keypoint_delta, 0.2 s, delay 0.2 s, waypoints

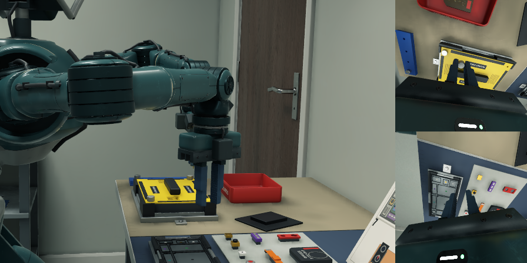R 28 273 1054, 0 100 -1, 79 1 61, 23. L -1 270 1401, 0 100 2, 20 2 -98, 14. Base. Camera 371, 0 14 99, 100 -3 0

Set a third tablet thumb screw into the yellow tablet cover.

R500500501 L526503364495499503507500492 B500500500
